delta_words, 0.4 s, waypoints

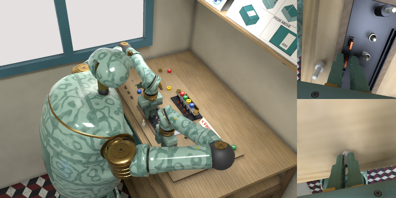R 97 1040 857, -1 100 -1, 42 0 -91, 7. L 30 1041 1080, -1 100 0, 91 1 41, 13. Base. Camera 1080, 2 65 76, 100 -2 0

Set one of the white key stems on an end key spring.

R left 1 up 19 away 15 close 6 L up 5 tipaway 0 B500500500
